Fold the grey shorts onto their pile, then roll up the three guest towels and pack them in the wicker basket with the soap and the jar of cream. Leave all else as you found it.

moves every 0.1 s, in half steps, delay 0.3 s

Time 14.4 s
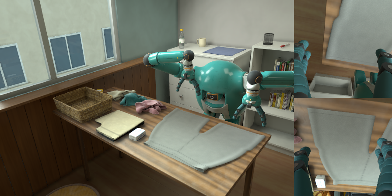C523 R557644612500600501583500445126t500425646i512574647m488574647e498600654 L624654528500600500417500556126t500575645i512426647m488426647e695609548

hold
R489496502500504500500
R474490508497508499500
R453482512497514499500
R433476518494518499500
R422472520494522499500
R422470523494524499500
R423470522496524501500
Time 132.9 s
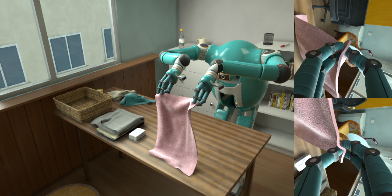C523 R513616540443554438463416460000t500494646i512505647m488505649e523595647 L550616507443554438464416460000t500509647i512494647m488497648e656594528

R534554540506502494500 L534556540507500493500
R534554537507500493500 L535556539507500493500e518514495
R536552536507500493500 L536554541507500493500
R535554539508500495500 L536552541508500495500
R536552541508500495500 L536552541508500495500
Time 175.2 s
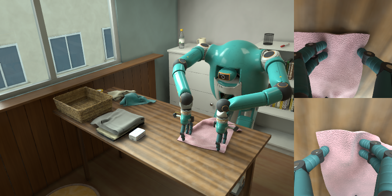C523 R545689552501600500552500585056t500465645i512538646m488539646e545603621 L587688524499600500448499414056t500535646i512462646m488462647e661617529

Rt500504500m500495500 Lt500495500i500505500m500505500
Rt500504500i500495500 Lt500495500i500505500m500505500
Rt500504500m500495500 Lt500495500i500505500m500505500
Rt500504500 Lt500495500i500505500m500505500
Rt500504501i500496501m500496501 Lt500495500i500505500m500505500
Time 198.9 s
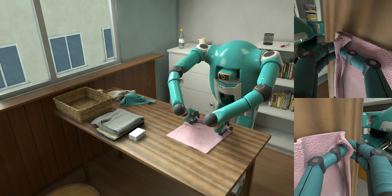C523 R567688597553562558542421545000t500499644i512514647m488514647e539616628 L604687561554561558459579455003t500503643i512484647m488482648e641622538

R497496502t500493499i500499498m500499497 L503496498t500507500i500503498m500504497
Rt500480501i500506500m500506499 L503496498t500518502i500496499m500498499
R498498504t500479501i500508500m500507500 L502496496t500519502i500495500m500496500
R496498505498500501500t500480502i500508501m500508501 L504498495t500516501i500494500m500495500
R487500509497500502500t500482502i500504500m500504500 L511498491499500503500t500512501i500497500m500497500
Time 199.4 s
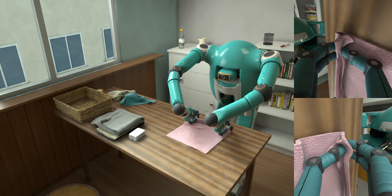C523 R567687597553562558542421545005t500492644i512515646m488515646e539616629 L604686561554561558459579455010t500511644i512484646m488483646e642622538

R478502514496500505500t500483502i500501500m500501500 L518500483496500505500t500511502i500499500m500499500
R474504519496500505500t500484503 L523502477495500503500t500510502
R473504520496500505500t500485503 L522502476495500503500t500502501i500502500m500502500
R469504523496502505500t500485504 L524502475495500503500t500495499i500506498m500506498
R470504524496502505500e478482524 L525502476495500503500t500489497i500510497m500510497
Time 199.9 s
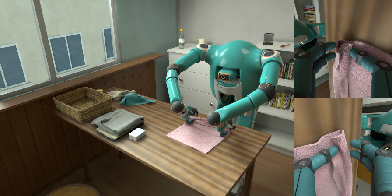C523 R564686600552564556543424548025t500480643i512522646m488522646e535613633 L608685558552564557456577453026t500522644i512478646m488478647e646619535

R472504523497500507500t500486504 L522500479495500503500t500502502i500498501m500499501
R474506522497500507500t500486504 L520496480493500504500i500495502m500495502
R475506524496500505500t500487504 L522498479495500503500
R474506522t500488504 L520498480496500505500m500497500
R481508515499500503500 L511498488t500501500i500499500
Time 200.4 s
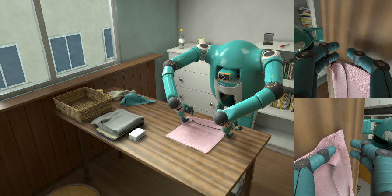C523 R557685605549569553546428551028t500477644i512522646m488522646e529608639 L614685551549569553453573450021t500519645i512481646m488482646e653616531

hold
Rt500489503
hold
R499508506t500489503
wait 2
R499496506496502505500t500480501i500508500m500508500 L500486500493500504500t500508500i500492500m500492500
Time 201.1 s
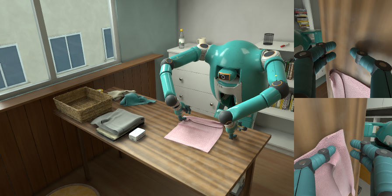C523 R554685607547571552548430553028t500476646i512522646m488522646e527607642 L616685549548571552452571448026t500522646i512479647m488479646e657615529

R499480506490502511500t500469499i500516500m500517500 L501472502488500510500t500517500i500483500m500483500
R499466503482502517500t500464497i500519500m500520500e479442530 L501460502481498515500t500520500i500480500m500480500
R503460501475500521500t500470495i500514500m500514500 L501458504476498518500
R504462499475498524500 L498460508474498522500
R509466499474496522500t500504500 L495468515474496522500
R512472497474496522500t500516502 L491472523474494522500m500499500
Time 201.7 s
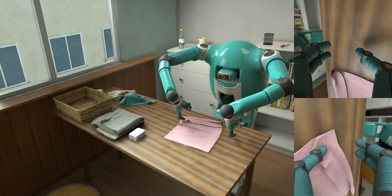C523 R554680608541580544554440559073t500448645i512537647m488538647e522596649 L616679549541580544447560441060t500539646i512462647m488462647e665607526

R515474497474494522500t500517503 L485474532474496522500
R518478495473494520500t500511501e500454519 L481478541474496522500
R522480493473496520500t500506501 L477482549474494522500
R526484492474496522500 L474484555474494522500
R526490492475496521500 L473490561475496521500
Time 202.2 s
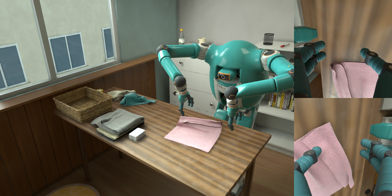C523 R556672607520595524562469572072t500453645i512542647m488542647e521583656 L613671554521595523439531427069t500544646i512458647m488458646e673597524

R522494493479496516500 L475494553480498518500
R517498496483496511500 L480498539486498512500
R511500498 L490500521
L497500507
hold
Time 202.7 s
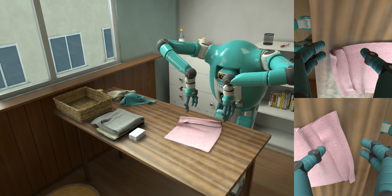C523 R562669605502600503562497578068t500457646i512542647m488542647e522576657 L607668568502600502438502421069t500544646i512458647m488458646e666595525

hold
R497508499498496501500t500504500i500496500m500496500 L487504513498496501500t500496500i500504500m500504500
R495516496497492502500i500495500m500495500 L474506529497494502500t500495500i500505500m500505500e458502509
R494526494495488503500t500505500i500495500m500495500 L461512542495490503500i500505500m500505500
R494532494492484505500t500505500i500495500m500495500e502514489 L453520548493488504500t500495500i500505500m500505500
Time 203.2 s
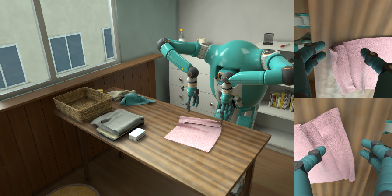C523 R563669604500600500561500579068t500457646i512542647m488542647e522576657 L605668570500600500439500421069t500544646i512458647m488458646e663595526

R495536496492482505500t500503500i500498500m500498500 L454528547493488504500t500498500i500502500m500502500
R495536496492482505500t500510498i500492499m500492499 L461532540493486504500t500490498i500507499m500507499
R498536497493486504500t500504499i500497500m500497500 L472536530495486503500t500497500i500503500m500502500
R500538500495490503500t500511498i500492499m500491499 L481540522495488503500t500489498i500509499m500509499
R500538500t500496501i500502501m500502501 L490546511496490505500t500503500i500499500m500499500
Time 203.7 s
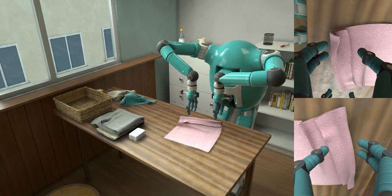C523 R561677603497600494550507586055t500464646i512536647m488536647e522581655 L595673581497600494448494415056t500537646i512464647m488464646e646600532

R500536500 L498548504
R500530500 L500544500t500506501m500496501e496522505
R500522500i500502500m500502500 L500534500
R498512501 L500520500
hold
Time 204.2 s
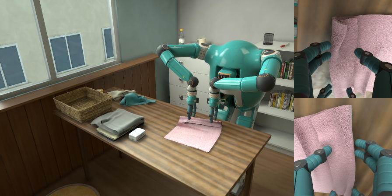C523 R561687603495599491545510589050t500466645i512533647m488533647e521587653 L591685585495599491455490411049t500534645i512467646m488467646e641608535

hold
hold
R498504497t500509500i500492500m500492500 L499502496497498499500t500492500i500508500m500508500
R497504495498500501500t500512500i500488500m500488500 L498502494t500488500i500512500m500512500
R496504493t500512500i500488500m500488500 L497502492496500501500t500488500i500512500m500512500
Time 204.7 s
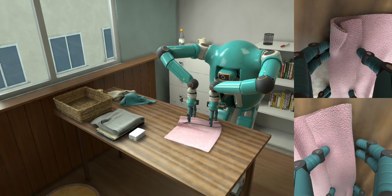C523 R561689603495599491545510589051t500465646i512533647m488533647e521588653 L591688585495599491455490411052t500536645i512466646m488466646e641609535

R496502493t500513500i500488500m500488500 L496502491499500498500t500488500i500512500m500512500
R495500492511500495500t500513500i500488500m500488500 L496498491510500493500t500488500i500512500m500512500
R495496492524500489500t500503499i500498499m500499499 L496496491523500487500t500493500i500504500m500505500
R495496492532500486500t500507497i500494498m500495498 L496494491531500485500t500494498i500504499m500504499
R493496490533500485500t500511496i500492497m500492497e517506467 L495494489533500485500t500490496i500507497m500508497
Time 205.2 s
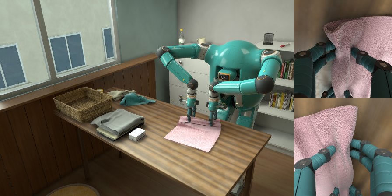C523 R560689601496600493545508589020t500481646i512518647m488518647e522588652 L590688584497600492456492411021t500520646i512482647m488481647e642609535

R495496489534500482500t500512497i500490498m500490498e517512467 L494496487533500485500t500488495i500509497m500510497
R495494489534500482500 L494496487533498485500
R495498489535500484500t500506498 L494496487532498484500t500492497
R495498489533500485500t500507497i500493497m500494498 L494498487532500484500
R495500489533500485500 L494500487533500485500
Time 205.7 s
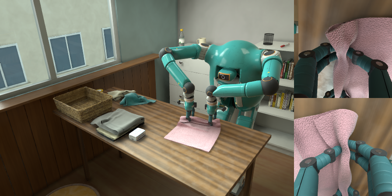C523 R559687599511597522543475587005t500490644i512512646m488512645e526591643 L589686582511597522457525413010t500513644i512488645m488484646e646612533

R495500489534500482500 L494500487533500485500
R495500489534500482500i500493498 L494502487532500484500
R495502492532500486500m500494498 L495504489532500484500m500509497
R496502493525500491500 L496502493526500488500
R498502497517500493500 L498502497517500493500
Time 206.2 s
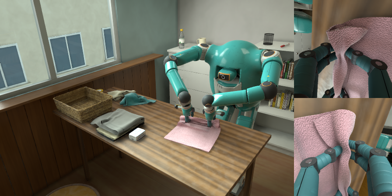C523 R558686597526582551536443574004t500490643i512512646m488512645e534603632 L588686579526583550463556426009t500512644i512488646m488484647e645619535

R499502498
R500502500502500499500 Li500506498
hold
hold
hold
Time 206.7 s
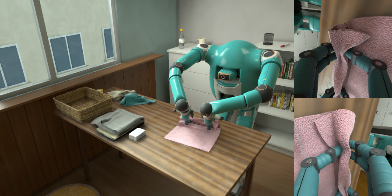C523 R558686596530573561532432565004t500491643i512512646m488511646e540609626 L588686578530573561467568434009t500512643i512487646m488485647e642623538

hold
R499498503502502499500 L501498502503502498500
R502498506505504497500 L501498502505504497500
R503498512508508495500e501504497 L501498504508506495500
R504498514513510494500 L500498507512508492500t500493498
R504496514513510494500 L501498509512508492500
R505498516512508492500 L501496509512510492500
R504496517512508492500m500494498 L500496507512510492500i500507498
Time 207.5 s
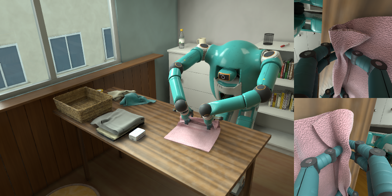C523 R558686598535569563533428561004t500491643i512511646m488511646e540610626 L588685579535569563467572439009t500512643i512487646m488485647e639624541

R505498516513510494500 L500496507512510492500
R504498514511508495500 L500498507511508495500
R504498509507506496500 L501498504508504497500m500510497
R502498506 L501498502503502498500
R501500502
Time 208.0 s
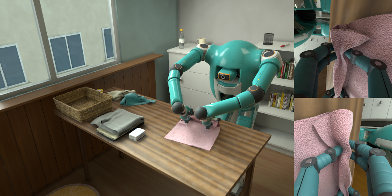C523 R560685602545560567533420549003t500491643i512511646m488511646e540614628 L588684581545560567468580450008t500511644i512487647m488484647e633627546

L500500500t500493498i500508497
hold
Lt500492497
R497498495502500499500 L497498495m500510496
R493494490 L491498489501502502500
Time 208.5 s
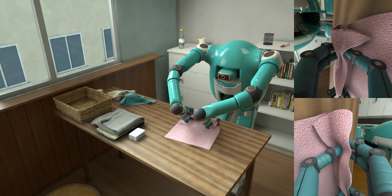C523 R560685602547558567533418547003t500491643i512511646m488511646e539615628 L588684582547557567468582452008t500511644i512488647m488485647e632627547

R492498488 L490500488
R492504488 L491504487500500500500
R493506490m500494498 L494506487
R493506490 L493506490
R494504494501500502500
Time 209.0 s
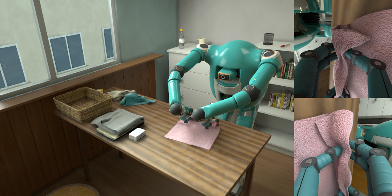C523 R559684600547557567533418547003t500491643i512511646m488511646e542616626 L586684579547557567467582453008t500511644i512488647m488485647e630626549

Ri500493497
hold
hold
R500498500497500502500t500503499i500496498m500497498 L499498498498500501500t500496498i500505497m500507497
R501494497494498502500t500488502i500510501m500511501 L501496497495500503500t500510501i500491500m500493500
R501492497492498503500t500471503i500526501m500526501 L501494497495500503500t500527502i500475500m500478500
